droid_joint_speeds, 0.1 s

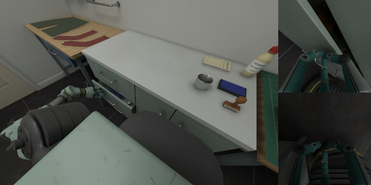R joints -18 73 -49 114 -164 53 72, 132 -418 -20, 0 0 -100, -87 50 0, 24, tips 0 -20 147, 18 10 146, -17 10 147. L joints 140 132 -146 87 -89 49 -76, 315 590 129, 74 -19 -64, 63 -14 77, 2, tips 0 4 143, 10 -6 147, -10 -6 147. Torso joints 135. Base. Head 34 52. Camera 83 43 763, 51 35 -79, 57 -82 0

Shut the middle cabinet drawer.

[0.00, -0.01, 0.00, -0.01, 0.00, 0.00, 0.00, 0.83, 0.000, 0.000, 0.000, 0.000, 0.000, 0.000, 0.000, 0.000, 0.000, 0.09, 0.03, -0.01, -0.03, -0.10, 0.07, 0.02, 0.96, 0.000, 0.027, -0.001, 0.000, 0.000, 0.000, 0.000, 0.000, 0.000, 0.003, 0.000, 0.000, 0.00, 0.00, 0.00]
